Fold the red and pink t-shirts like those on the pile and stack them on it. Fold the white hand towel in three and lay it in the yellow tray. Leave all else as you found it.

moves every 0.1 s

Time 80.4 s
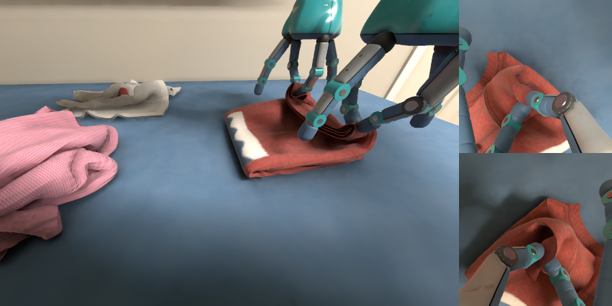C537 R531520328500600500520500402001t500502621i576500622m500516621r425500622e591471288 L538520290500600500520500402000t500497620i575500621m500484621r425500622e469451299 E509537

R491494499 L491495498
R491495498 L491496498
R491497498 L492497498
R491498498 L492498499
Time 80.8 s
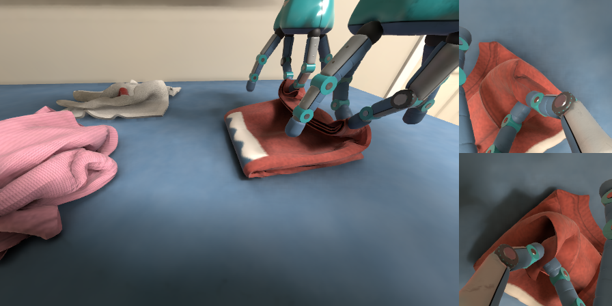C537 R527519327500600500520500402001t500502621i576500622m500516621r425500622e589471289 L534519290500600500520500402000t500497620i575500621m500484621r425500622e465449301 E509537

R491499498 L491499499
R492499498 L491499498
R492499498 L492499497
R492500498 L492500498
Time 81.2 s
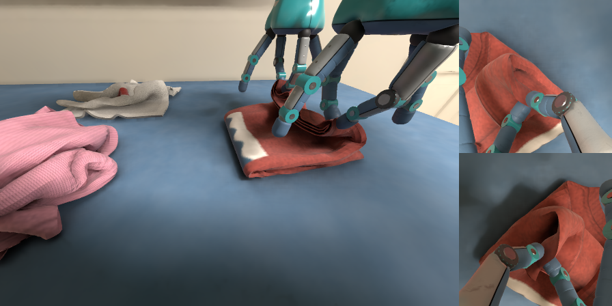C537 R524519327500600500520500402001t500502621i576500622m500516621r425500622e586471289 L531519289500600500520500402000t500497620i575500621m500484621r425500622e462449302 E509537

R492501498 L492501498
R492501497 L492502498
R493501497 L493502497
R496501498
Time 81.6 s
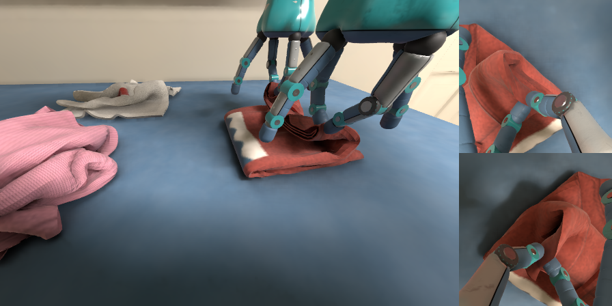C537 R521520326500600500520500402001t500502621i576500622m500516621r425500622e583471290 L527520289500600500520500402000t500497620i575500621m500484621r425500622e460449303 E509537

R498500499 L498499498
hold
hold
hold
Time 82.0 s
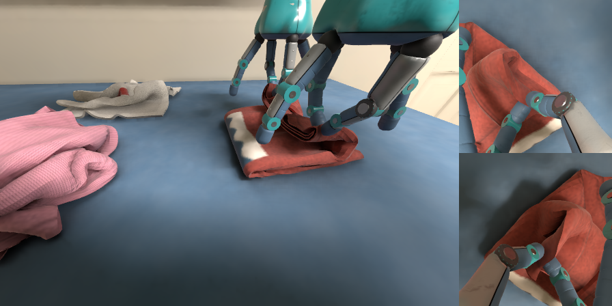C537 R520521326500600500520500402001t500502621i576500622m500516621r425500622e583471290 L527520288500600500520500402000t500497620i575500621m500484621r425500622e459449303 E509537

R498491499 L499491500
R496484498 L497484499
R494480498 L494481498
R493481497 L493482498
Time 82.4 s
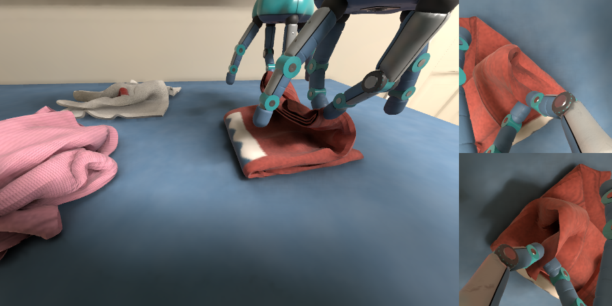C537 R518515325500600501520501402001t500502621i576500622m500516621r425500622e582469290 L525514288500600500520500402000t500497620i575500621m500484621r425500622e457446303 E509537

R493481497 L492482498500501500500
R492482497 L491481498
R490481498 L490482497
R489481497499499501500 L490482497
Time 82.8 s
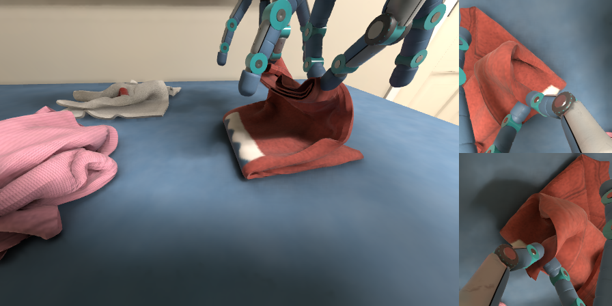C537 R515508325500600501520500402001t500502621i576500622m500516621r425500622e578465291 L522508287500600500519500402000t500497620i575500621m500484621r425500622e453442303 E509537

R489481497499499502500 L489481497500500502500
R488480496499500504500 L488479498499500504500e493486497
R486478496499500505500 L486478496499500505500
R484478496499500504500 L484478496499500505500
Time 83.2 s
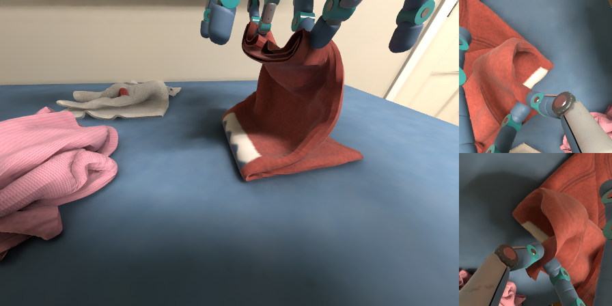C537 R509499324494600499520500402001t500502621i576500622m500516621r425500622e575461291 L516499286495600499519500402000t500497620i575500621m500484621r425500622e450436302 E509537

R482480495499500504500 L482480496499500505500
R482481495500500505500 L481482496499500504500
R481485496500500505500 L482485495499500504500
R481489496499500505500 L481489495499500505500
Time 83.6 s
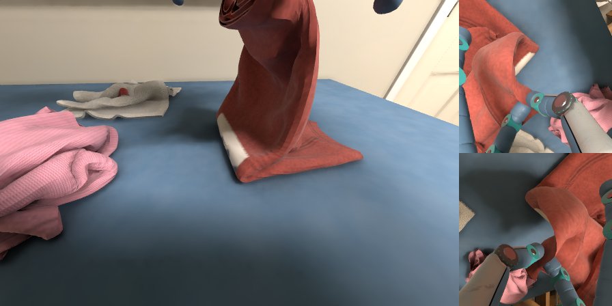C537 R501492322488599498520500402001t500502621i576500622m500516621r425500622e570458291 L508492284489599498520500402000t500497620i575500621m500484621r425500622e445432302 E509537

R481493495499500506500 L481493496499500507500
R480496495499500508500e495502500 L481496496499500509500
R480498495498500509500e496505500 L480498495498500510500
R479498495498500510500e495506501 L479498495498500509500
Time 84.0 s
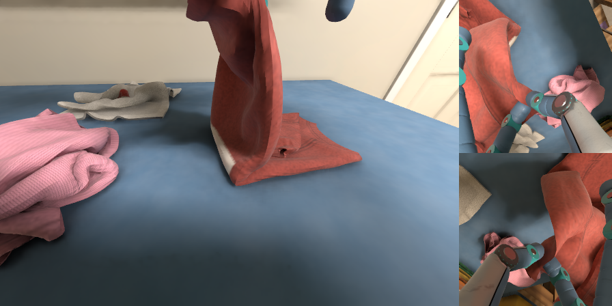C537 R492492320476597495520500402001t500502621i576500622m500516621r425500622e567460291 L499491283476597495520500402000t500497620i575500621m500484621r425500622e443431301 E509537

R479499495498500510500 L478498495498500509500
R479497496498500509500 L479498496499500509500
R479498495498500509500 L479498495499500510500
R479499495499500509500 L479499495498500509500e496497499
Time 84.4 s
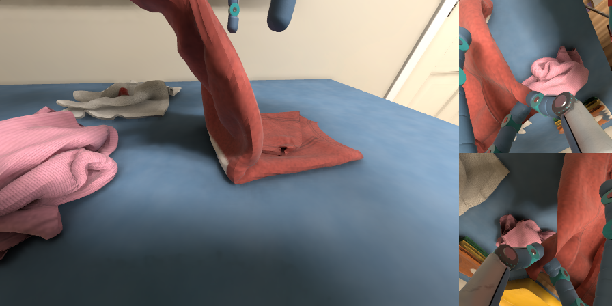C537 R482491318463593492520499402001t500502621i576500622m500516621r425500622e564462291 L489490281463593493519500402000t500497620i575500621m500484621r425500622e441430301 E509537

R480502495499500508500 L480502496498500508500
R480506495499500508500 L480506495499500508500
R479512495499500507500 L479512495499500507500
R480516495499500507500 L480516496499500507500
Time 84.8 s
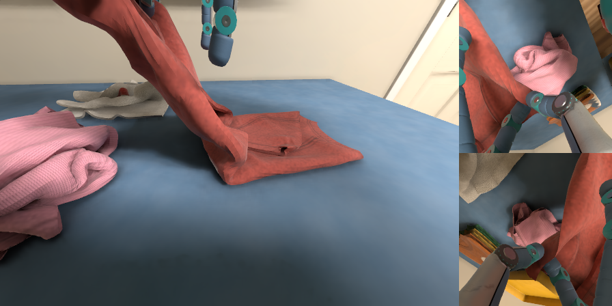C537 R473495316453588490520500402001t500502621i576500622m500516621r425500622e561468291 L480494279453588491520500402000t500497620i575500621m500484621r425500622e438431302 E509537

R482518496499500507500 L482518496499500507500
R485518497499500507500 L485518496499500506500
R487516497499500505500 L487517496499500505500
R488515497499500503500 L489515497499500503500
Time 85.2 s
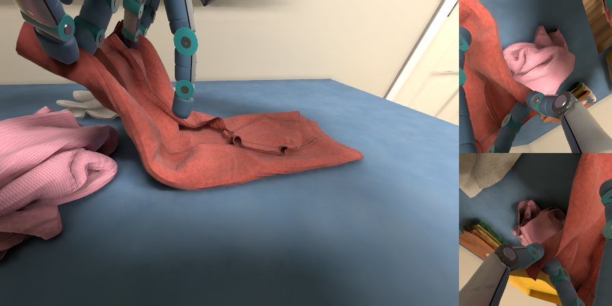C537 R467503315446583489521500402001t500502621i576500622m500516621r425500622e559475290 L474502277446583489519500402000t500497620i575500621m500484621r425500622e438436304 E509537

R490514497500500502500 L490514497500500502500
R492514497500501502500 L491514498500500502500e500505502
R493514498499501502500 L493514498500500502500e502506502
R494513498499500502500 L495513498499500502500
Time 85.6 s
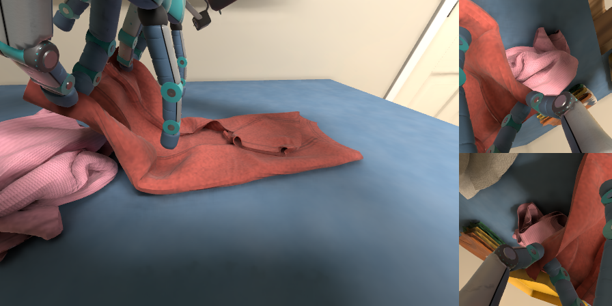C537 R463509314443581488520499402001t500502621i576500622m500516621r425500622e557480289 L470509277443582489520500402000t500497620i575500621m500484621r425500622e438439305 E509537

R497508499500500502500 L497508498
R499502499
L500499499
hold
hold
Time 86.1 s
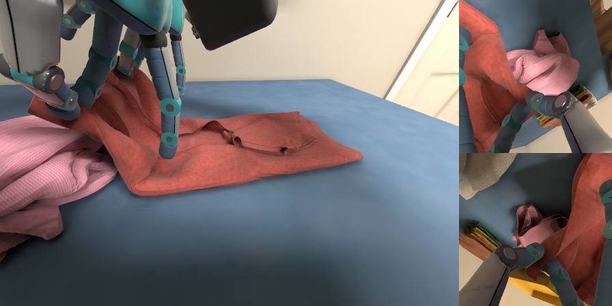C537 R463511314442581488520500402001t500502621i576500622m500516621r425500622e557482289 L470511277443581488520499402000t500497620i575500621m500484621r425500622e438441306 E509537

hold
hold
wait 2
R505496500501500497500 L505496500501500498500
R510493501501500495500 L509493501501500496500
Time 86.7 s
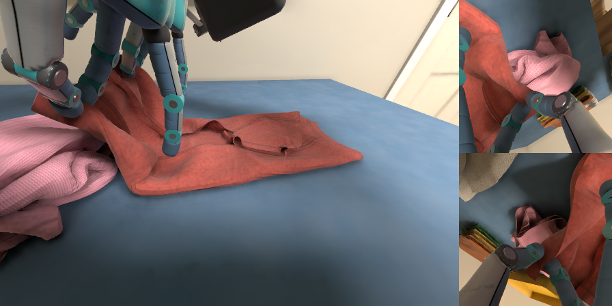C537 R464510314444582489520500402001t500502621i576500622m500516621r425500622e558481289 L471510277444582489520500402000t500497620i575500621m500484621r425500622e438440306 E509537

R512492501501500495500 L512492501501500495500
R512493501501500495500 L512493501501500495500
R512493501501500494500 L513494501502500495500
R513494502501500494500 L513494501502499495500
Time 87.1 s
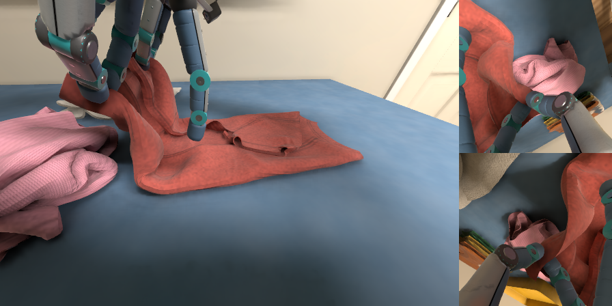C537 R470508315451587490520500402001t500502621i576500622m500516621r425500622e560478290 L477507278451586491520500402000t500497620i575500621m500484621r425500622e439439305 E509537

R514494502501499495500 L514495501501499495500
R515494502501499495500 L515495502501500495500
R516495502502500493500 L515495502501500494500
R516495502502501492500e507487501 L516495502501500493500
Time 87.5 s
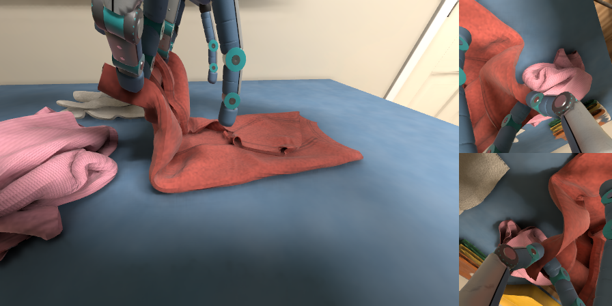C537 R477506317459591492520500402001t500502621i576500622m500516621r425500622e562474291 L483506279458590491520500402000t500497620i575500621m500484621r425500622e440438305 E509537

R516495502501500492500 L517495502502500492500
R518495502501500493500 L518496502502500492500
R518496502502500493500 L518496502501500493500
R518496503502500492500 L519496503501500493500
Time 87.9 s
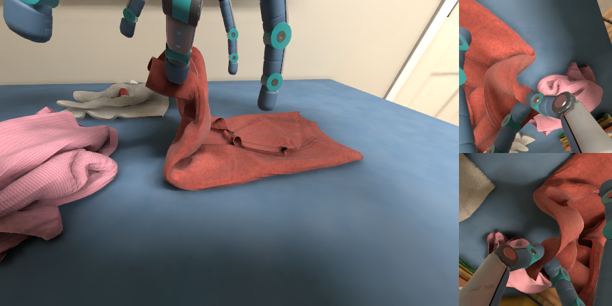C537 R484505318468594493520500402001t500502621i576500622m500516621r425500622e565470291 L490505281467594493520500402000t500497620i575500621m500484621r425500622e441438304 E509537

R518497503501500492500 L518497503502500492500e504497498
R518498503501500493500 L518498502502500492500
R518498503501500493500 L517499502501500493500
R517499503502500494500 L517500502501500494500
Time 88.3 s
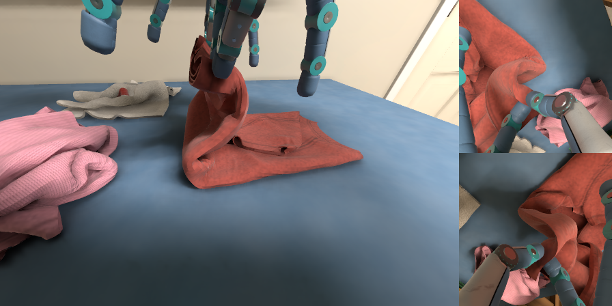C537 R493505320479598495520500402001t500502621i576500622m500516621r425500622e567467291 L499504283479598496520500402000t500497620i575500621m500484621r425500622e443437304 E509537

R517501502501500494500 L516501502501500494500
R517503502501500494500 L517502502501500494500
R516503502501500494500 L517503503501500494500
R516504502501500494500 L516504502502500494500
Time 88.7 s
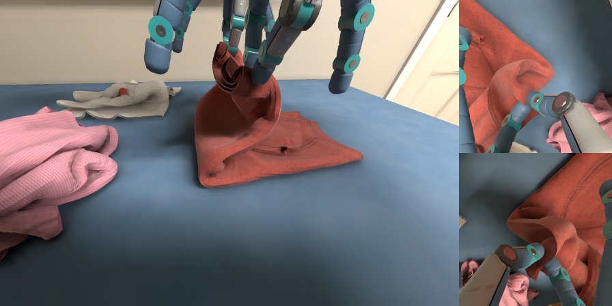C537 R500506321488599497520500402001t500502621i576500622m500516621r425500622e570466291 L507506284487599497520500402000t500497620i575500621m500484621r425500622e446439304 E509537

R516504502501500494500 L516505502502500494500
R516505502502500495500 L516505502501500494500
R516506503501500496500 L516506502501500495500
R517507503501500496500 L517507502501500496500
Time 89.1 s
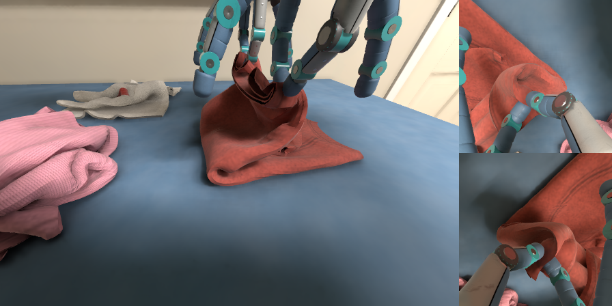C537 R507509323495600499520500402001t500502621i576500622m500516621r425500622e573466291 L514509285495600499520501402000t500497620i575500621m500484621r425500622e449441304 E509537

R517508503501500496500 L517509502501500497500
R516509502501500497500 L516510502500500497500
R515510502500500497500e509501499 L515510502500500497500
R514510502500500497500 L513510502501500497500
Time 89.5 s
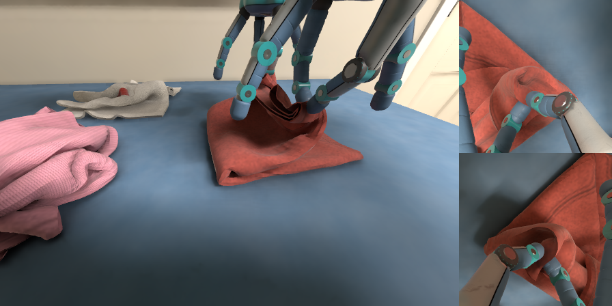C537 R514514324500600499520499402001t500502621i576500622m500516621r425500622e578467291 L521514287499600500520500402000t500497620i575500621m500484621r425500622e453445304 E509537

R512509501 L512509501
R510508501 L511508501
R509508501 L510508501
R509508501 L508508501
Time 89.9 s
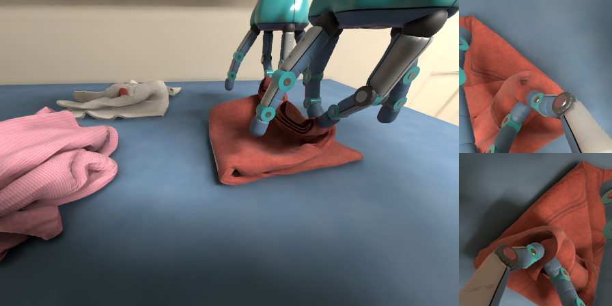C537 R518518325501600499520499402001t500502621i576500622m500516621r425500622e581469290 L525518288500600500520500402000t500497620i575500621m500484621r425500622e457448304 E509537

R508508501 L507508500
R506507501 L506507500
R503504500 L503504500
hold
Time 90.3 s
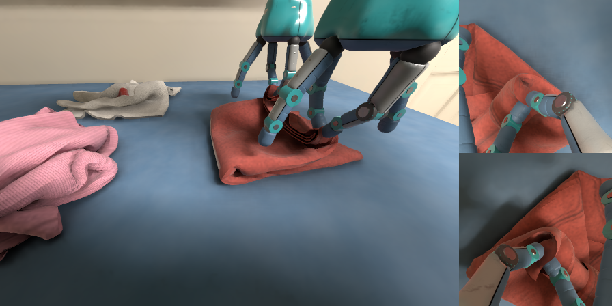C537 R521521326501600499520499402001t500502621i576500622m500516621r425500622e583471290 L527521288500600501521501402000t500497620i575500621m500484621r425500622e460451303 E509537

R500498499501500500500
hold
hold
hold
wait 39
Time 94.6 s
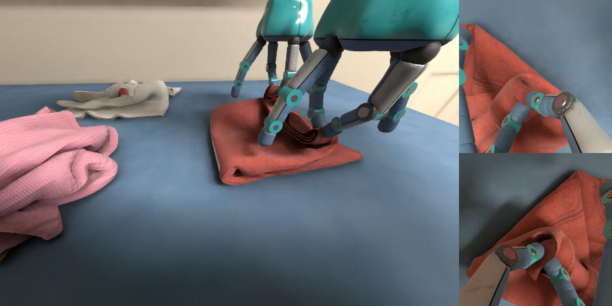C537 R521521326501600500520500402001t500502621i576500622m500516621r425500622e583471290 L527521288500600501520501402000t500497620i575500621m500484621r425500622e460451303 E509537

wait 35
Rt500521481
R499499499t500514487i504500498m500472482r496500498 Lt500487488i504500499m500527482r496500498
Rt500495497i512500494m500488494r487500493 L500499499t500506498i512500494m500511494r488500494
Rt500481501i515500491m500505501r481500488 Lt500522502i516500491m500495501r484500490
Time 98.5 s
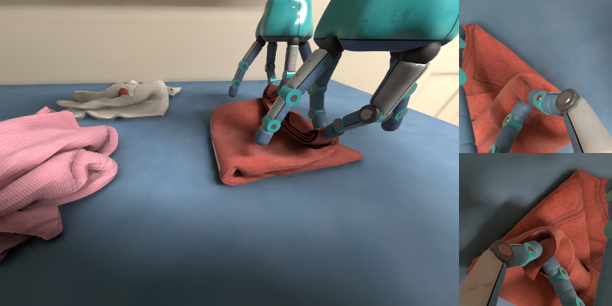C537 R521521326501600500520500402003t500497620i583500619m500513620r418500618e583471290 L527521288500600501520501402001t500501620i582500619m500487620r418500619e460451303 E509537

Rt500477503i513500491m500510503r485500490 L501499499499500500500t500525503i513500491m500490503r484500489
R500498499t500477503m500514504r489500492 Lt500523503i510500493m500486504r489500491
R500497499500500498500t500489501i505500496m500508502r495500496 L501498499500500497500t500510501m500492502
R501496499501500496500t500497500i505500496r497500498 L501497499501500495500t500502501i506500495
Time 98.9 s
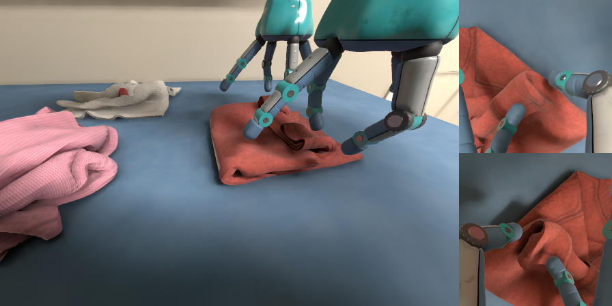C537 R521521326502600500520500402036t500474623i589500615m500524623r405500609e583471290 L528521288502600500520499402035t500525623i592500612m500476623r405500610e459451304 E509537

R502496500501500494500t500502500m500500501 L501495499502500494500i503500497
R503495500501500493500m500499500 L503495500502500494500i503500497
R503495500501500494500i503500497 L504495500501500494500
R504495500502500494500i503500497 L504495500501500493500
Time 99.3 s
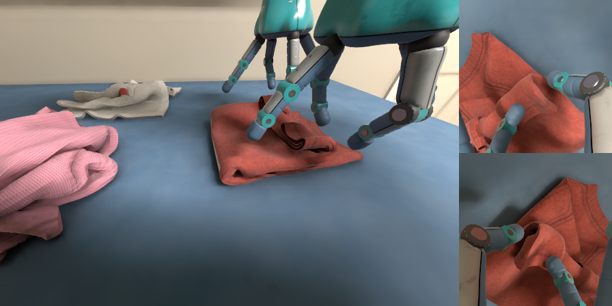C537 R522520326511599502520500402034t500476623i592500613m500524623r404500608e580468290 L529519288511599502520500402035t500524624i596500609m500476623r404500608e456450305 E509537

R504496499502500493500 L503496500501500493500
R503496499502500492500i502500498 L503496501502500493500
R503496499501500492500i503500498 L504497500502500492500e491496502
R504496499501500492500 L504497500501500492500e492498502
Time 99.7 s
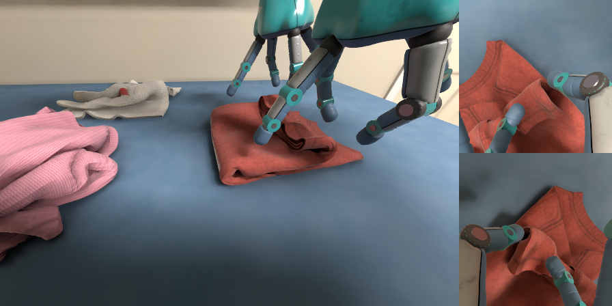C537 R524518326523597504520500402034t500476623i591500613m500524623r404500609e577466291 L531518289523597505520500402035t500524624i596500608m500476623r404500608e453450306 E509537

R504496499502500492500 L504496501501500492500
R504497499502500492500i503500497e494490500 L504497501502500492500
R505497498502500493500i503500497e493488501 L504497501502500492500
R505497498501500493500i503500497e493487500 L504497500502500492500
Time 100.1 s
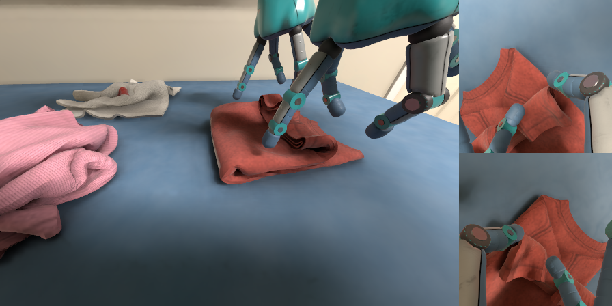C537 R526517326532594507520500402034t500476623i592500613m500524623r404500609e574462291 L533517290533594507520500402035t500524624i596500608m500476623r404500608e449450307 E509537

R505497498501500492500e491489500 L505496501501500492500
R505497498502500493500e493491500 L505497501501500493500
R503498499501500496500e495493500 L503498500501500496500
Re498498500
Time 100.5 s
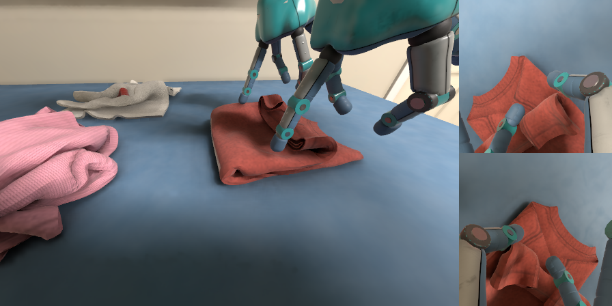C537 R529517326541591508520500402034t500476623i591500613m500524623r404500609e572458291 L535517290541591508520500402035t500524624i596500608m500476623r404500608e447451307 E509537

R500498499
hold
hold
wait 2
R501501498 L501501502
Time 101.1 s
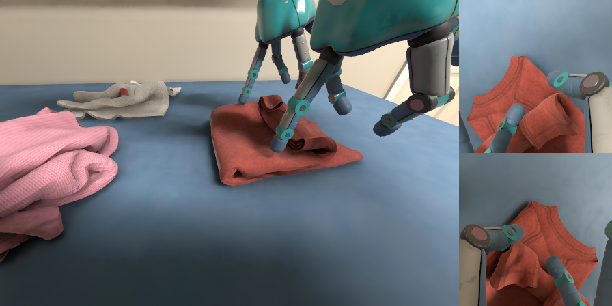C537 R529517326541591508520500402034t500476623i591500613m500524623r404500609e572458291 L535517290541591508520500402035t500524624i596500608m500476623r404500608e447452307 E509537

R503504497e501496500 L502504504
R504505498501501499500e502495499 L504505504
R505503498e503495499 L505504504
R505502498e505498499 L505502503
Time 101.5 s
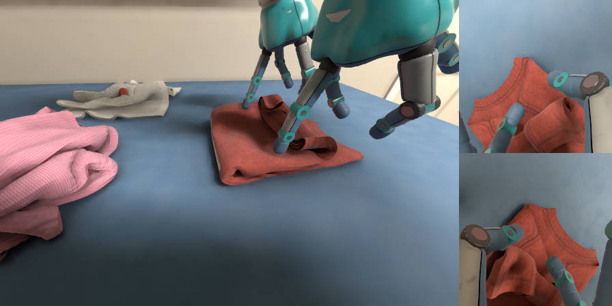C537 R531519325542590509520500402034t500476623i591500613m500524623r404500609e573457291 L537519292541591508520500402035t500524624i596500608m500476623r404500608e448453307 E509537

R506501499e504500500 L505501503
R507500499500500499500e504501500 L507500502500500499500
R508499500500500498500e505499499 L508499502501500498500
R509498500 L509498502501500498500
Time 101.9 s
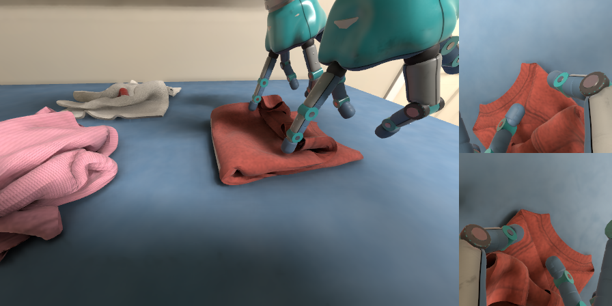C537 R534520325543590509519500402034t500476623i591500613m500524623r404500609e575456290 L540519294543590509520500402035t500524624i596500608m500476623r404500608e450454307 E509537

R510497501500500498500 L510497501500500498500
R511497502501500498500 L511497501500500498500
R512497502501500498500 L512497501501500498500
R512497501500500498500 L512497501501500498500
